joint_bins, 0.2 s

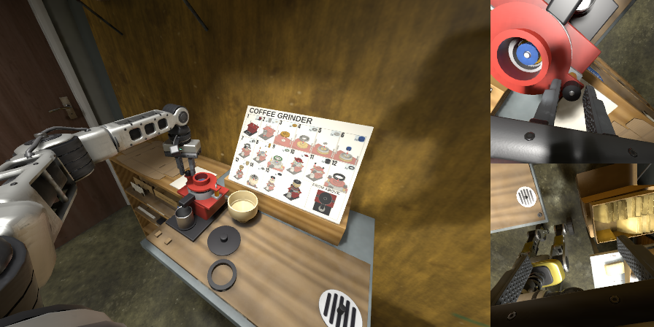R joints 169 48 -126 94 -40 115 -139, 301 -278 541, 0 0 -100, 0 -100 0, 110. L joints 73 65 -71 67 82 -91 -155, 477 500 165, 0 0 -100, -40 92 0, 29. Torso joints 474. Base. Camera 117 45 548, 72 43 -54, 51 -86 0

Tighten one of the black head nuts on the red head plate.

128 128 128 128 128 128 128 255 133 128 119 127 132 130 213 68 128 128 128 128
